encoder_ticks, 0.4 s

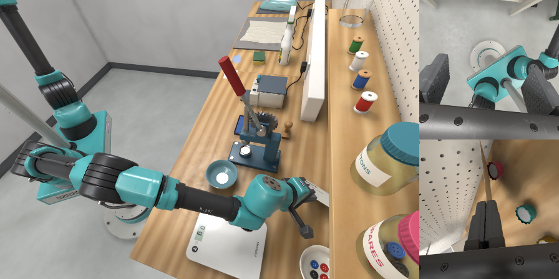R joints 31 55 53 -139 -20 11, 871 -625 962, 81 -3 -59, -59 -11 -80, 0. L joints -60 -1 90 -13 83 -163, 333 36 1442, 26 -33 -91, -67 -74 7, 94. Camera 586 -786 1572, 8 61 -79, 95 -28 -12
2404,2674,2656,467,1823,2169,0,1370,2038,3076,1896,2994,189,94

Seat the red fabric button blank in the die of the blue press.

2409,2656,2687,454,1828,2171,0,1370,2038,3076,1896,2994,189,94
